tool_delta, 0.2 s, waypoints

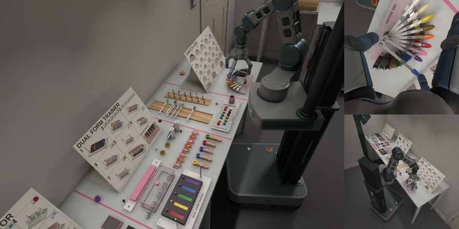R 344 845 1294, 0 100 0, -79 0 62, 132, tips 0 -75 157, 122 0 140, 0 76 158, -122 0 140. Base. Camera 1721, -7 68 73, 99 10 0

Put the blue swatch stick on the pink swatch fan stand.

R500501502500500500496t500501500i499500500m500497500r500500500 B500500499
